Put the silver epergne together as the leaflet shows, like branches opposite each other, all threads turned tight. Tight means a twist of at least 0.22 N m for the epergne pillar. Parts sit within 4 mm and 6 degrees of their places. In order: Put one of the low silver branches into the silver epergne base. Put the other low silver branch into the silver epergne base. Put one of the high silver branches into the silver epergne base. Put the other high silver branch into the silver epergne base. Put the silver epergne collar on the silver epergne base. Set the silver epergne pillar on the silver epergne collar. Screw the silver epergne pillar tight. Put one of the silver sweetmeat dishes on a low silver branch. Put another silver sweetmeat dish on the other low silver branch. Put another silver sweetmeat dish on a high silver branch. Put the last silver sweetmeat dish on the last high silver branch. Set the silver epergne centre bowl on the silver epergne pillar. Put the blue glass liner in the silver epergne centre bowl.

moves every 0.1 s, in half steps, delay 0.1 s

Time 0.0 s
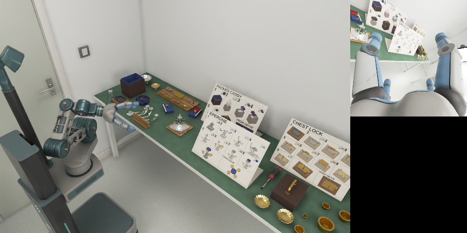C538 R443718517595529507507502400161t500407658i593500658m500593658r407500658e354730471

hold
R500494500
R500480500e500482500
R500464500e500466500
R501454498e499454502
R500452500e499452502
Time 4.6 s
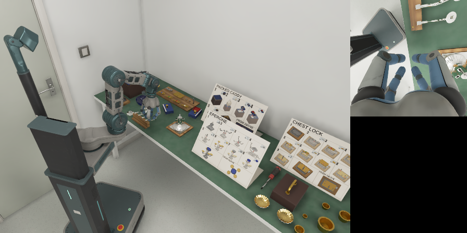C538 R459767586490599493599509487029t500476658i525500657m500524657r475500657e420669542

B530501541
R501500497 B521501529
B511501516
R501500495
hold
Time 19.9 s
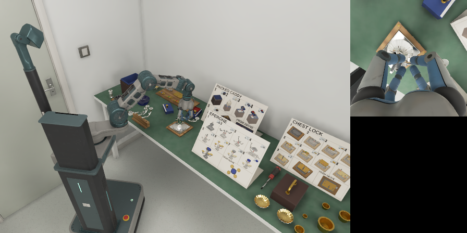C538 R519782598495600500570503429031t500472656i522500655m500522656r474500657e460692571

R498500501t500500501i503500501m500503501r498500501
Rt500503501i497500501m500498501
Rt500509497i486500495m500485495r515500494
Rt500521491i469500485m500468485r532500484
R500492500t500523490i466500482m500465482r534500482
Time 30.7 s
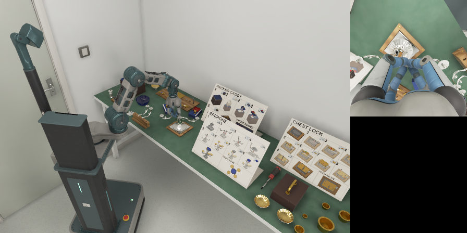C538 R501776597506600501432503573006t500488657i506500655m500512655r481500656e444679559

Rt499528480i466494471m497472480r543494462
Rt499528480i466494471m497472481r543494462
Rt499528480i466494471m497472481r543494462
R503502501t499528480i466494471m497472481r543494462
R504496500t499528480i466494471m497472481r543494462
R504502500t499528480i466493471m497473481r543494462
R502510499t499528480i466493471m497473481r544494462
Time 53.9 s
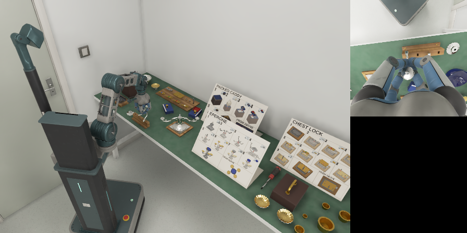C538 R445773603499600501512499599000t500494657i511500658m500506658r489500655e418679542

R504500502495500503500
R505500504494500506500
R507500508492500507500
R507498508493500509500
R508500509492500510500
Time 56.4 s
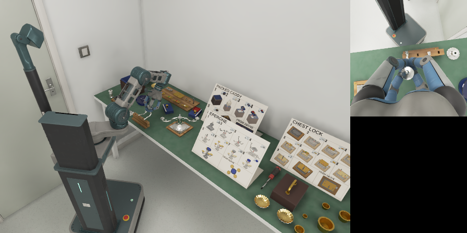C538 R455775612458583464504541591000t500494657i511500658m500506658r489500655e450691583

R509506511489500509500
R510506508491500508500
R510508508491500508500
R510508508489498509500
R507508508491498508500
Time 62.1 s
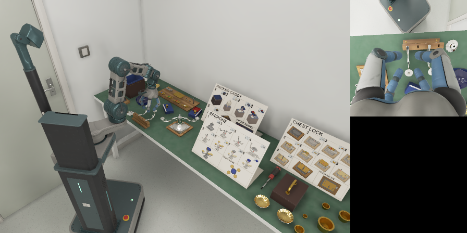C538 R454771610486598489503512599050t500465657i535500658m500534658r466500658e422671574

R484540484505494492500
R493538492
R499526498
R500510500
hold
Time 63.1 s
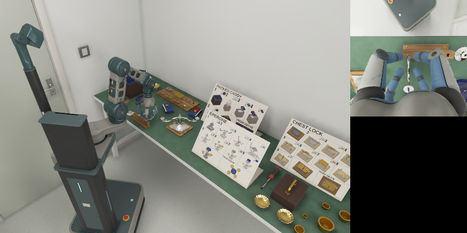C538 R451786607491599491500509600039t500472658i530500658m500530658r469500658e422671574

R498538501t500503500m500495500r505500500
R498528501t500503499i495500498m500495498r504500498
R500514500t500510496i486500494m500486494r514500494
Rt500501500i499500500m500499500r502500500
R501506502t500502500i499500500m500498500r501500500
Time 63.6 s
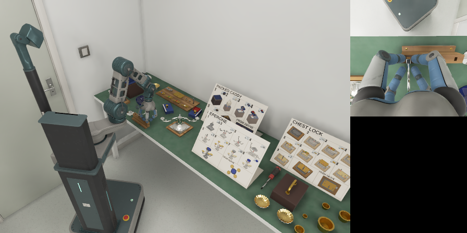C538 R451793607491599491500509600022t500478656i520500655m500519655r480500655e426673579

Rt500496502i505500503m500506503r495500503
Rt500496502i505500503
Rt500495502i506500503
R500508500t500495503i507500503
R500508500t500495503i508500503
Rt500494503i509500503
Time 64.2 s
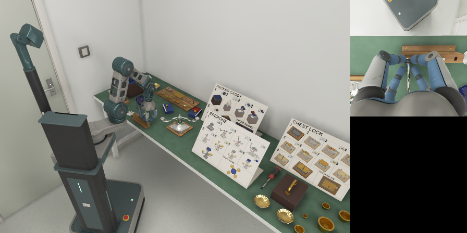C538 R451793607491599491500509600027t500478656i521500656m500524657r476500657e426673579

Ri508500503
Rt500494503i508500503
Rt500501502i500500502m500495500r504500500
Rt500503501i497500501
Rt500505500i496500500m500495500r505500500
Rt500506500i494500500m500495500r505500500
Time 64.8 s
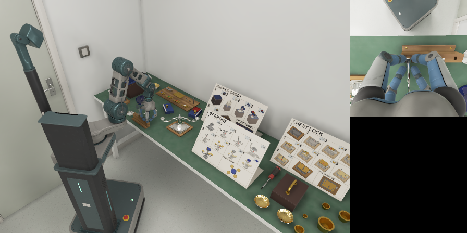C538 R451793607491599491500509600023t500479658i523500658m500520658r479500657e426673579

Rt500506500i494500500m500495500r505500500
Rt500506500i499500500m500495500r505500500
Rt500503499m500500499r505500500
Rt500502499r505500500
Rm500500499r502500500
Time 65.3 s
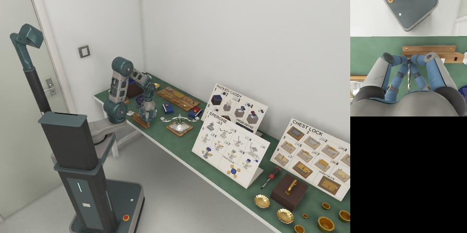C538 R451793606491599490500510600017t500481658i521500658m500518658r486500658e426673579

Rt500511495i486500494m500486494r511500494
Rt500519490i474500486m500474486r522500485
Rt500524486i466500479m500467479r530500478
Rt500522487i468500480
Rm500472481r525500482
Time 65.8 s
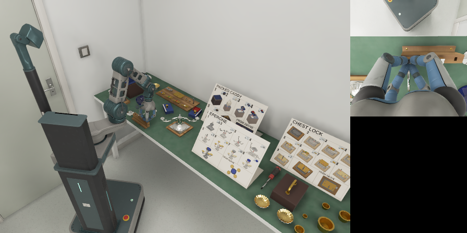C538 R451793607491599491500509600007t500484657i517500657m500510654r491500654e426673579

Rm500475483r524500483
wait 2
R501502502
R501494502
R500486500
R500480500
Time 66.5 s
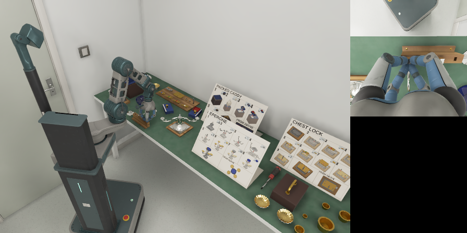C538 R451793607491599491500509600007t500484657i517500657m500510654r491500654e425673578

R500484500
Rt500516492i476500486m500481489r518500489
Rt500515492i478500487m500483490r517500490
hold
R499498498m500482489
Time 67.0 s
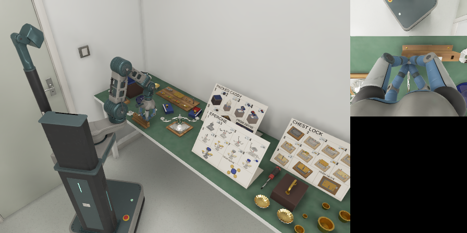C538 R451790607491599491500509600007t500484657i517500657m500510655r491500655e424672576

R499486498
R499470498
R499452498r517500489
R500440500
R507440500500496500500t500516491i476500486m500481488r519500488
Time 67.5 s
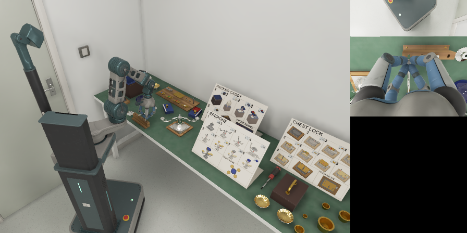C538 R451784606491599491500509600007t500484657i518500657m500510655r491500655e421670573

R519446500500492500500t500518490i473500484m500478486r521500486
R538458501502486499500t500520488i471500481m500475483r524500483
R558468503504480500500t500521488i469500480m500474482r525500482
R579472504504470500500
R597472502506464499500
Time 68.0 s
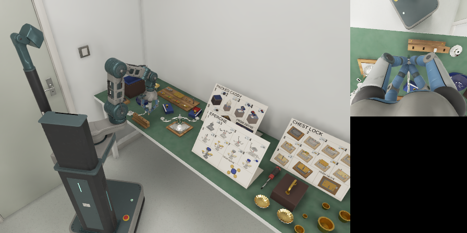C538 R459771607493599492490507599007t500484657i517500657m500510655r491500655e419670568

R607476503508460498500
R611480503508456498500
R614486504507456496500
R614492504508458493500
R607496503508460493500
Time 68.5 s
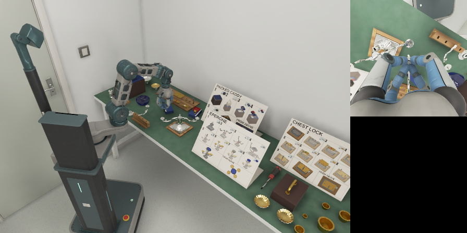C538 R487765607495600496454501589007t500485657i517500657m500510655r491500655e435674570

R594496502506464494500
R572498503504472495500
R549500503502480496500
R524500502
hold
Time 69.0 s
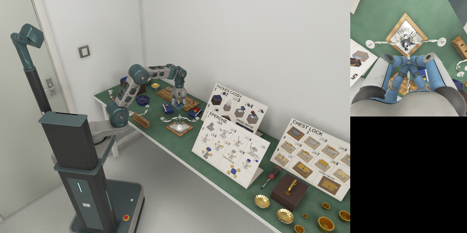C538 R509764608499600499430500572007t500485657i517500657m500510655r491500655e449683572

Ri470501480m500473481r526501481
R498500501502500499500
hold
hold
R499514498496500500500
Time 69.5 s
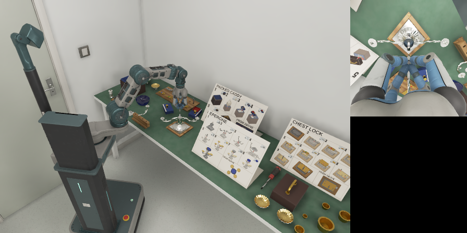C538 R510764608500600500429500571007t500485657i517500657m500510655r491500655e450683572

R501532497491500501500
R502544499491500501500
R502542499493500500500
R499534498
R499524498
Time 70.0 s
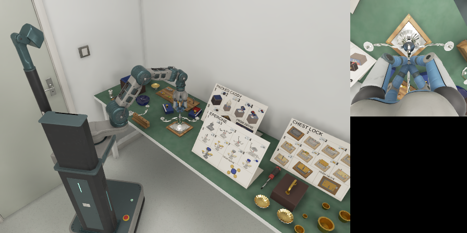C538 R511772607499600494429504571007t500485657i517500657m500510655r491500655e452686576

R500518500
R500514500
R500508500
hold
hold
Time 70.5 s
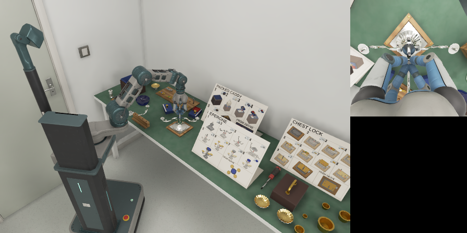C538 R511777607500600494429504571007t500485657i517500657m500510655r491500655e453687577

hold
R500510500i470501481m499473481r526501481
R500520500
R501524502
R501520502
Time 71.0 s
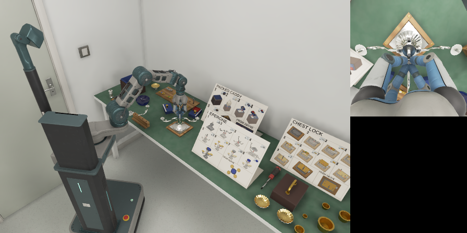C538 R511780607499600494429504571007t500485657i517500657m500510655r491500655e453688577

R501514502
hold
R501506502
Rt500520489i470501481m499473481r526501481
Rt500515492i477501487m499479486r520501486
Rt500505498i492500496m500493496r507500496
Rt500499500i501500500m500501500r499500500
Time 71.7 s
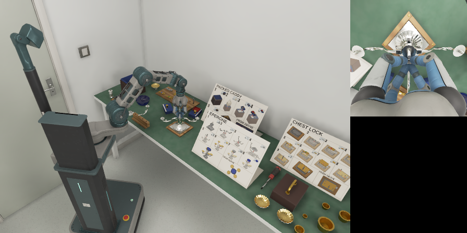C538 R511782607500600494429504571007t500484657i518500657m500510655r491500654e454688577

Rt500497500i503500500m500503500r497500500
Rt500495499i504500499m500505500r495500500
Rt500483500i517500500m500522502r477500502
Rt500481499i519500499m500526502r472500502
Rt500489500i519500499m500523502r478500502
R499500498498502501500i514500500m500508501r492500501
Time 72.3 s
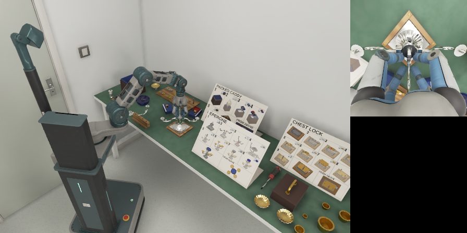C538 R511782607500600494429504570039t500469657i530500657m500527656r473500656e454688578

Rt500498502i511500501m500500501r500500501
Rm500497501
R499500494500500500500t500499501i509500502
Ri509500503r501500500
Rm500499500
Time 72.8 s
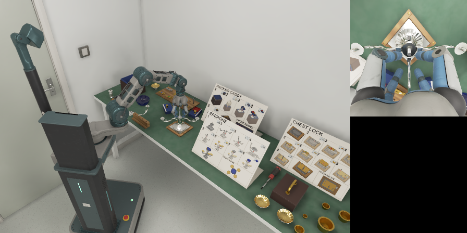C538 R511782608500600494430504571050t500466658i536500655m500534658r466500657e454689578

R499498491i508500503
R500486493t500501500i508500503
R500470493i507500503
R499450491i507500503
R499440494
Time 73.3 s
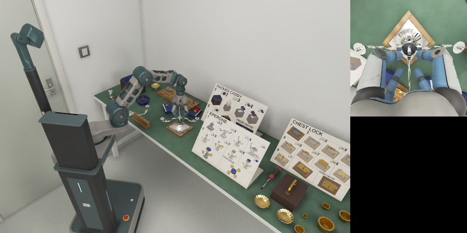C538 R511779607500600494430504571049t500466658i539500658m500534658r466500657e453688577

R499448498i494500500
R498462501i491500498
R500480500
Ri495500499
hold
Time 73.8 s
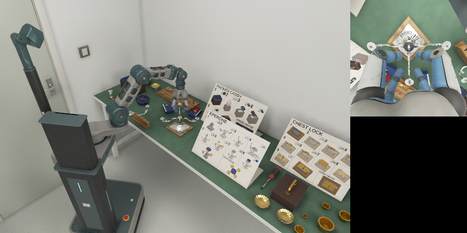C538 R511767606500600494430504571049t500466658i536500658m500534658r466500657e450685576

hold
R480494502505504492500t500506500i494500500m500495500r505500500
R459486506511508484500e447454462
R430478507516514476500t500506500i494500500m500495500e418440444
R411478507520520474500t500505500i494500500m500495500r505500500e396440439
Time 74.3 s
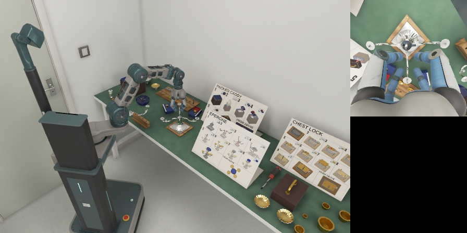C538 R507766607505600497432506573041t500471658i530500658m500531658r469500657e445680573

R395482512522526478500i496500500m500495500r505500500
R385488518520528483500t500502499i498500499m500498499r501500499
R384500516515530493500t500505498i493500497m500493497r506500498
R386510520508532502500t500500499i499500500m500499500r502500500
R388522523501534513500t500499501r501500501
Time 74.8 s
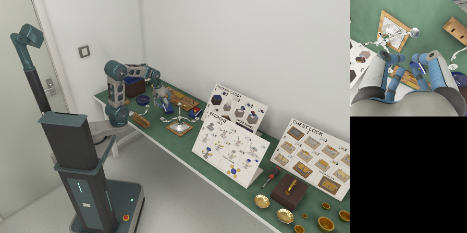C538 R480762612525596511452503588029t500476657i524500657m500525657r474500657e418669559

R392532525496536524500
R396540525490536529500
R399546526486536534500i501500500
R409544524485532533500
R424542520486528527500
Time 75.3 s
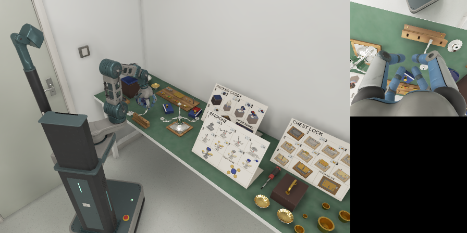C538 R451771618508600501483501599030t500475658i524500657m500524657r475500657e412669566

R443544513488520519500
R461550509491514512500
R480552505495508508500
R492550502
R497544499
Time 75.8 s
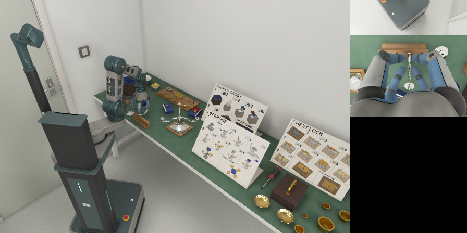C538 R437784622492599491500509600030t500475658i524500657m500524657r475500657e416671580

R500536500
R500528500
R502524499
hold
hold
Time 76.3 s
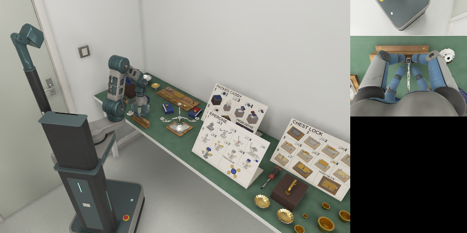C538 R436793622492599491500509600030t500476657i524500657m500524657r475500657e419673587

R501508502t500505500i496500500m500495500r505500500
hold
Rm500495500r505500500
Rt500506500i501500500m500495500r505500500
Ri501500500m500495500r505500500
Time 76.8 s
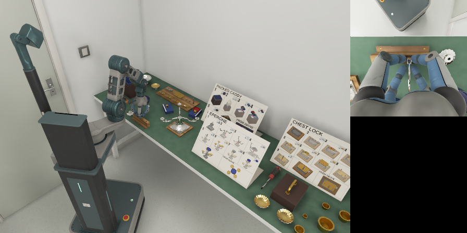C538 R436793621492599490500510600024t500478658i522500657m500520657r480500658e419673587

Rt500506499m500499500r505500500
Rt500507499r505500500
Rt500508499r505500500
Rm500500499r505500500
Rt500508499r503500500
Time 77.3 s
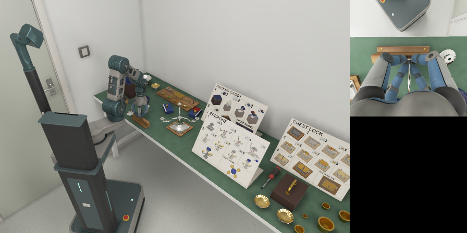C538 R436792621492599490500510599020t500481659i523500657m500519658r486500658e419673587

Rt500509498r500500499
Rt500509498
Rt500509498
Rt500510495i488500495m500488495r513500494
Rt500518489i477500488m500476487r524500486
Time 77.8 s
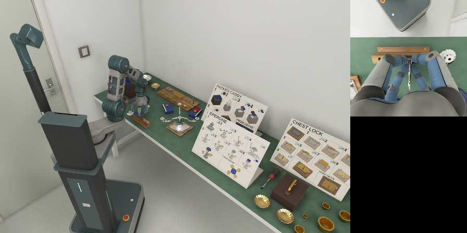C538 R437792621492599490500511599017t500485659i524500658m500520658r487500657e419673587

Rt500524484i468500480m500468479r531500478
Rm500471481r528500480
Rt500522486i471500482m500476484
hold
hold
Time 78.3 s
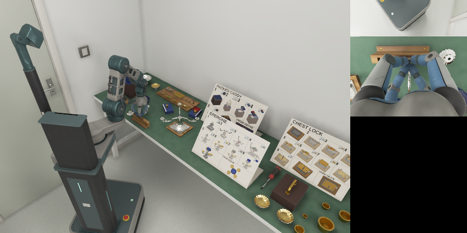C538 R436793621492599491500509600007t500487657i520500656m500512654r493500655e419673586

R500502504
R499492503
R500486500500500500500
R501480497
hold
hold
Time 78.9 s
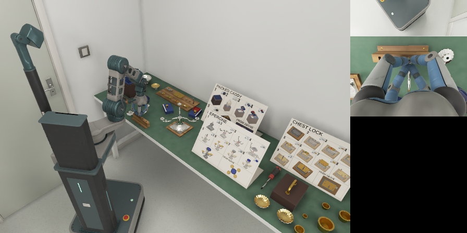C538 R436790621492599491500509600007t500487657i520500656m500512654r493500655e418672584

hold
R499484498
R499466498
R499446498
R502436499499502498500
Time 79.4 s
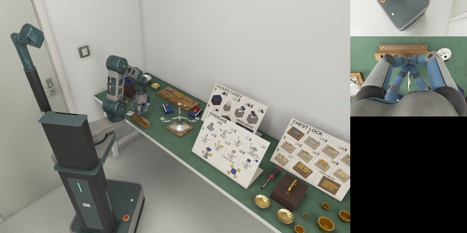C538 R436786621492599491500509600007t500487657i520500656m500512654r493500655e416671581

R511438498499508498500
R519448493499518498500
R537462485498532497500
R552476478497546495500
R563484474499558494500m500475483r526500482
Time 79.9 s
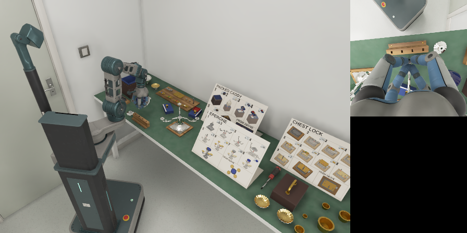C538 R441772619493599491513510599007t500487657i520500656m500512654r493500655e412669573

R570484469498564492500
R573482466498566492500
R574484467498568492500e524502490
R575486466500568493500
R575486466500566493500
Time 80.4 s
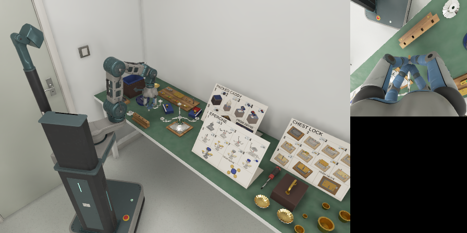C538 R459767611494600493566509574007t500487657i520500656m500512654r493500655e417669570

R572488468500566493500
R572490468499568494500
R574494467499568494500
R574494467500566493500
R574496467501566495500
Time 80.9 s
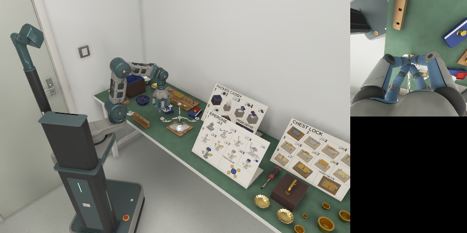C538 R479765602496600496598505520007t500487657i520500656m500512654r493500655e425671570

R574496467501568495500
R575500466501568495500
R572500468501566495500
R569500468501564495500
R562498472502558496500
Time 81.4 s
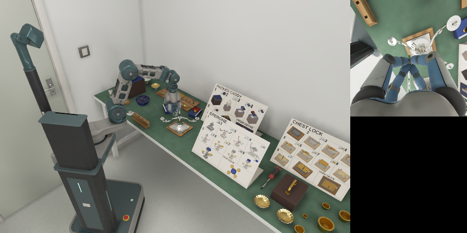C538 R499764593498600499591501459007t500487657i520500656m500512655r493500655e436675570

R548498478501544497500t500521487m501474482r525500482
R533500485501530497500
R515500493501516497500
hold
R500500500
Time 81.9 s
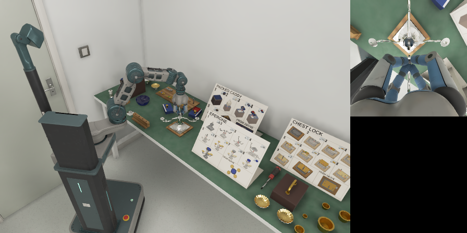C538 R510764587500600500570500429007t500487657i520500656m500512655r493500655e444678569

hold
R500502500
R498514504504498500500
R495530508509498499500
R497540507511498498500
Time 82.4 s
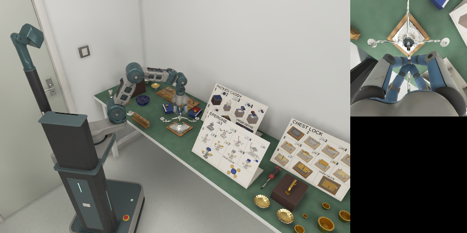C538 R510765588500600501571501429007t500487657i520500656m500512655r493500655e444678569

R498542504
R498534501504500500500
R499526503
R500518500
R500514500m501474481
